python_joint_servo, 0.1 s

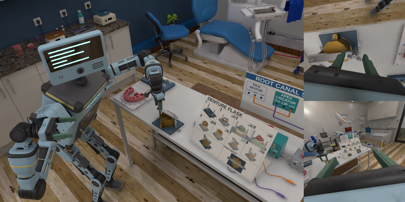R joints 49 60 59 138 -78 84 11, 326 -369 1274, 87 48 -7, 48 -86 13, 110. L joints 130 44 -95 105 -81 91 -74, 497 206 972, 0 0 -100, -70 71 0, 52. Torso joints 390. Base. Camera 987 -943 1969, -34 72 -61, 93 35 -9
right.servo_j([0.860, 1.045, 1.031, 2.414, -1.357, 1.458, 0.186])
right.gripper.move(0.110)
left.servo_j([2.267, 0.761, -1.660, 1.837, -1.416, 1.586, -1.291])
left.gripper.move(0.052)
torso.move(0.390)
base.move(0.000, 0.000, 0.000)

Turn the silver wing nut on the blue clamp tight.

right.servo_j([0.861, 1.046, 1.031, 2.415, -1.357, 1.458, 0.187])
left.servo_j([2.273, 0.767, -1.655, 1.922, -1.408, 1.580, -1.113])
